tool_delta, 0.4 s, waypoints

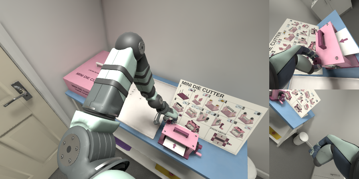R 514 511 -218, 0 100 0, 55 1 83, 0, tips 18 37 68, 15 38 104, 5 37 62, -9 34 56. L 193 632 359, 1 100 2, -100 1 -1, 19, tips 12 -23 104, 20 -55 106, 5 -54 105, -8 -34 49. Base. Head 54 46. Camera 754, 0 72 70, 100 0 0

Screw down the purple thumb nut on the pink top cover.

R500500500t501500500i499501500m500500500r500500500 L500501500501501592485t502488497i499508498m500506498r500499498 B500500500 E500500
